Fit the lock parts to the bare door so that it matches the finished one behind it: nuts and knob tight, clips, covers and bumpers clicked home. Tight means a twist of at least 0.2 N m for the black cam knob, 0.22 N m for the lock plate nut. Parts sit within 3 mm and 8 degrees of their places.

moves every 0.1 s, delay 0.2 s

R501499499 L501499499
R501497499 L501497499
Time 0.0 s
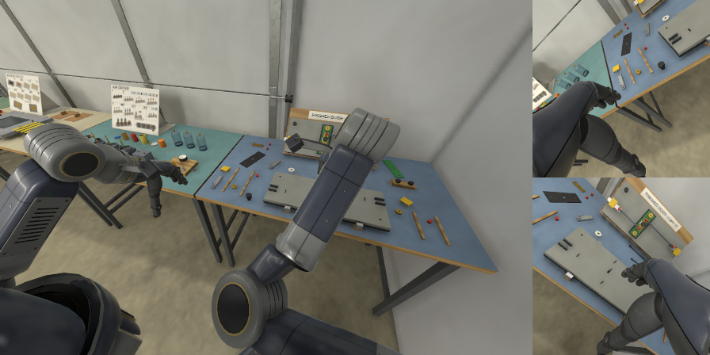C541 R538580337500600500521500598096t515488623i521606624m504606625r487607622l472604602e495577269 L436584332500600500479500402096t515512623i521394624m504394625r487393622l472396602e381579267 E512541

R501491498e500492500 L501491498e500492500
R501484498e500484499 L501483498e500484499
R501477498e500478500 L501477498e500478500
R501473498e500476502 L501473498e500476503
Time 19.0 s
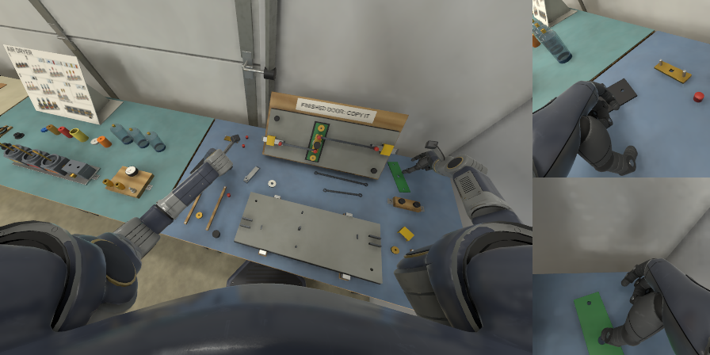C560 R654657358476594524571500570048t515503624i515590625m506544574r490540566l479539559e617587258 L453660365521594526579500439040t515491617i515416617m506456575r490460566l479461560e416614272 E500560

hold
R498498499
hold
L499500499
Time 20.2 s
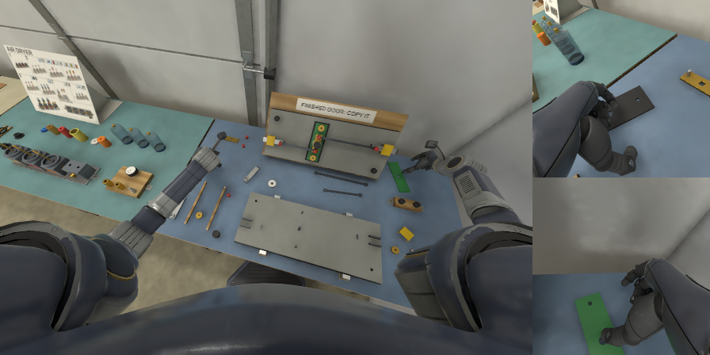C560 R654657358476594524571500570048t515503624i515590625m506544574r490540566l479539559e617587258 L437661368518594529584500446040t515491617i515416617m506456575r490460566l479461560e412613269 E500560

L480499502500497500500
L489499501
hold
hold
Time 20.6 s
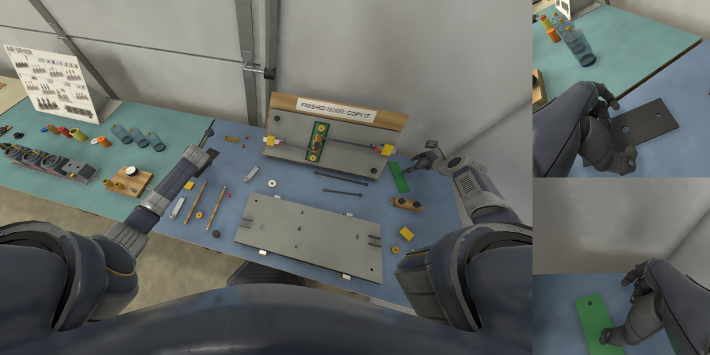C560 R654657358476594524571500570048t515503624i515590625m506544574r490540566l479539559e617587257 L428660369517594529587500450040t515491617i515416617m506456575r490460566l479461560e410612268 E500560

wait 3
L500500498
hold
hold
L498505499
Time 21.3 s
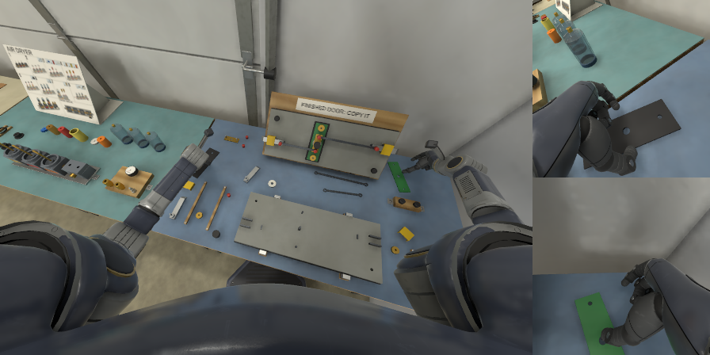C560 R654657358476594524571500570048t515503624i515590625m506544574r490540566l479539559e617587257 L429661369517594529587500450040t515491617i515416617m506456575r490460566l479461560e410613268 E500560

L498510500
L499511500
L499510499
L499508499
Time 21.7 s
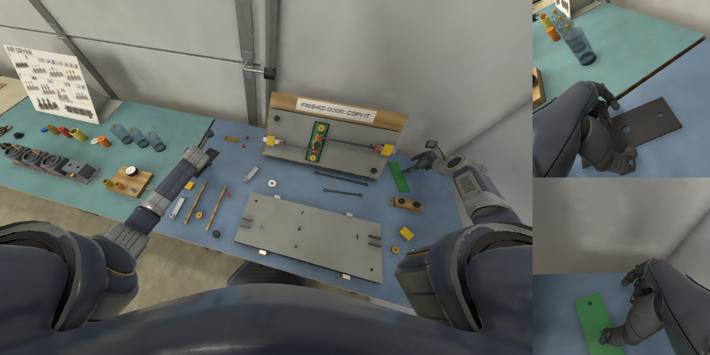C560 R654657358476594524571500570048t515503624i515590625m506544574r490540566l479539559e617587258 L428663370517594529587500450040t515491617i515416617m506456575r490460566l479461560e411613268 E500560

L499505499
hold
hold
Lt499500500
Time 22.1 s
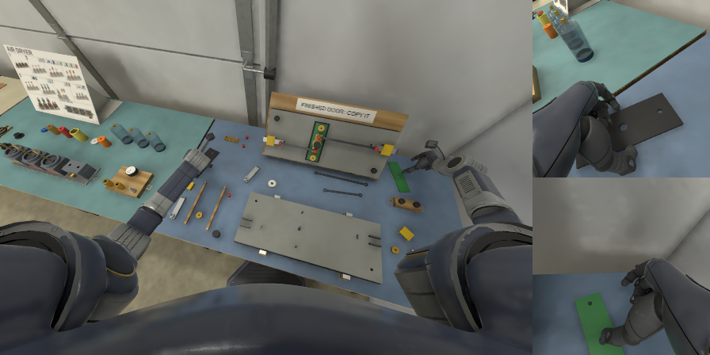C560 R654657358476594525571500570048t515503624i515590625m506544574r490540566l479539559e617587258 L428666370517594529587500450040t516491616i515416617m506456575r490460566l479461560e411614268 E500560

hold
L500503499t499498496i500504494
L500505499t500495493i500504493e499498503
L499506499t500495493i500504493
Lt501495494i500498502
Lt500500501i500501500
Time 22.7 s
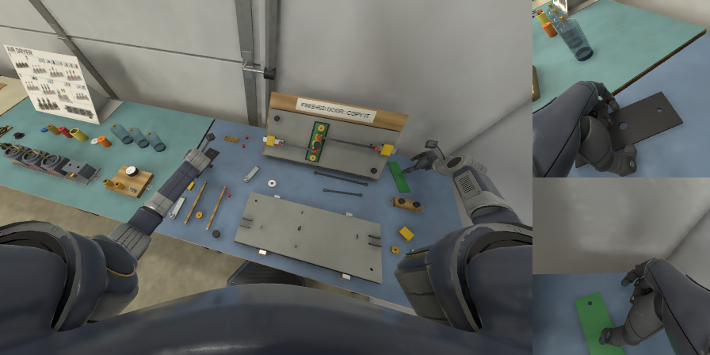C560 R654657358476594524571500570048t515503624i515590625m506544574r490540566l479539559e617587258 L428667370517594529587499450035t515488611i515419611m506456575r490460566l479461560e411613269 E500560

L499501498t499497502i500505500m500500498r500500499l500500499
L499502499500499500500i500506498m500500497r500500497l500500497
Lt499496500m500500497
L499502499500500500500t500496500m500500497r500500497
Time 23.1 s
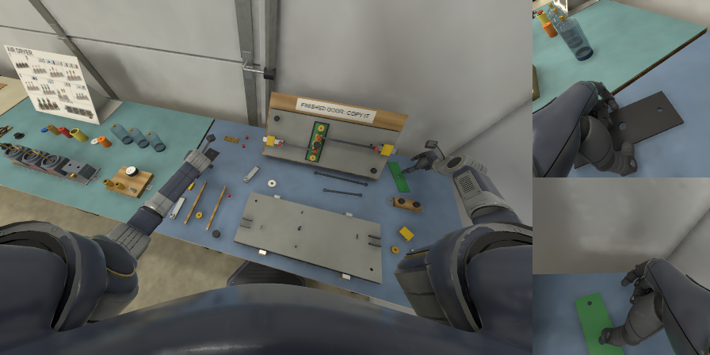C560 R654657358476594525571500570048t515503624i515590625m506544574r490540566l479539559e617587258 L428667370517594530587500450034t516487610i515420611m506456574r490460566l479461559e411613269 E500560

Lm500500497r500499498l500499498
Lm500500497r500499498
L499499499
L499496499
L499490499
